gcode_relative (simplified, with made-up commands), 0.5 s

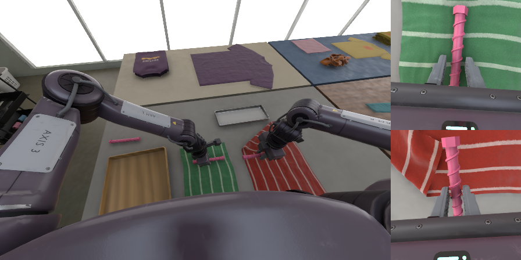R 323 -351 885, 0 0 -100, -100 -1 0, 22. L 360 -107 821, 0 -34 -94, -100 0 0, 31. Base. Head -8 56. Camera 125 -13 1459, 55 -8 -83, -14 -99 0

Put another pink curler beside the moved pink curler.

T1 G91 G1 X-1.2 Y43.6 Z-1.2 A0.0 B0.0 C0.0 S17.6
T2 G91 G1 X5.9 Y13.8 Z34.8 A0.1 B0.1 C-0.1 S31.0
